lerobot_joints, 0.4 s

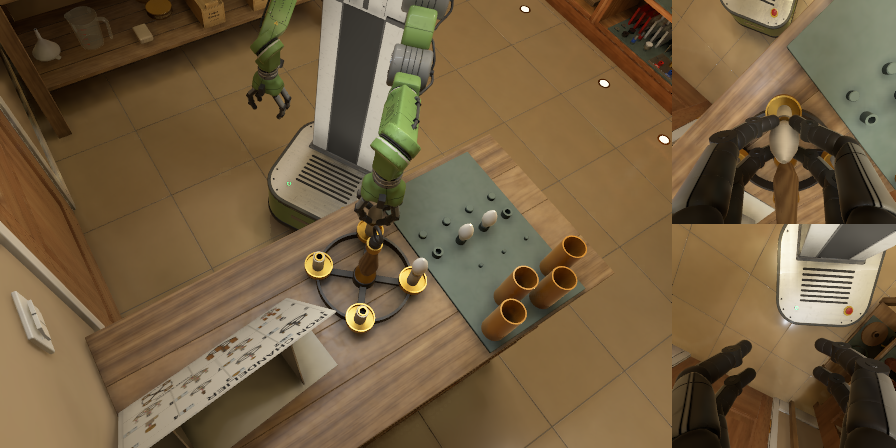R joints -9 -31 -10 105 159 75 73, 172 -185 702, 0 0 -100, -8 100 0, 70, tips 18 -43 147, 18 43 147, -18 43 147, -18 -43 147. L joints 15 5 39 69 121 146 33, 519 317 982, 1 0 -100, -29 96 0, 9, tips 19 12 146, 18 -13 146, -18 -12 146, -18 12 146. Torso joints 829. Base. Camera 1132 437 2029, -45 -16 -88, -46 88 8
{"right_j1.pos": -8.5, "right_j2.pos": -30.7, "right_j3.pos": -9.9, "right_j4.pos": 104.7, "right_j5.pos": 158.6, "right_j6.pos": 75.4, "right_j7.pos": 72.8, "right_grip.pos": 55, "right_thumb_x.pos": 18.4, "right_thumb_y.pos": -43.3, "right_thumb_z.pos": 146.9, "right_index_x.pos": 18.4, "right_index_y.pos": 42.6, "right_index_z.pos": 146.8, "right_middle_x.pos": -18.4, "right_middle_y.pos": 42.6, "right_middle_z.pos": 146.8, "right_ring_x.pos": -18.4, "right_ring_y.pos": -42.6, "right_ring_z.pos": 146.8, "left_j1.pos": 15.3, "left_j2.pos": 4.6, "left_j3.pos": 39.2, "left_j4.pos": 68.7, "left_j5.pos": 121.4, "left_j6.pos": 146.1, "left_j7.pos": 33.3, "left_grip.pos": 7, "left_thumb_x.pos": 19.0, "left_thumb_y.pos": 12.3, "left_thumb_z.pos": 146.1, "left_index_x.pos": 18.4, "left_index_y.pos": -13.0, "left_index_z.pos": 146.1, "left_middle_x.pos": -18.4, "left_middle_y.pos": -11.6, "left_middle_z.pos": 145.8, "left_ring_x.pos": -18.4, "left_ring_y.pos": 12.1, "left_ring_z.pos": 145.5, "t1.pos": 828.5, "forward.pos": 0.0, "left.pos": 0.0, "turn_left.pos": 0.0}

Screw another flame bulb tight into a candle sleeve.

{"right_j1.pos": -8.6, "right_j2.pos": -30.7, "right_j3.pos": -9.9, "right_j4.pos": 104.7, "right_j5.pos": 158.6, "right_j6.pos": 75.4, "right_j7.pos": 72.9, "right_grip.pos": 56, "right_thumb_x.pos": 18.4, "right_thumb_y.pos": -43.2, "right_thumb_z.pos": 146.9, "right_index_x.pos": 18.4, "right_index_y.pos": 42.9, "right_index_z.pos": 146.8, "right_middle_x.pos": -18.4, "right_middle_y.pos": 42.9, "right_middle_z.pos": 146.8, "right_ring_x.pos": -18.4, "right_ring_y.pos": -42.9, "right_ring_z.pos": 146.8, "left_j1.pos": 15.5, "left_j2.pos": 1.0, "left_j3.pos": 47.5, "left_j4.pos": 61.9, "left_j5.pos": 125.1, "left_j6.pos": 141.8, "left_j7.pos": -12.4, "left_grip.pos": 0, "left_thumb_x.pos": 17.9, "left_thumb_y.pos": 3.0, "left_thumb_z.pos": 142.2, "left_index_x.pos": 18.4, "left_index_y.pos": 0.9, "left_index_z.pos": 141.0, "left_middle_x.pos": -18.4, "left_middle_y.pos": 0.2, "left_middle_z.pos": 140.9, "left_ring_x.pos": -18.4, "left_ring_y.pos": 1.0, "left_ring_z.pos": 140.8, "t1.pos": 828.6, "forward.pos": 0.0, "left.pos": 0.0, "turn_left.pos": 0.0}
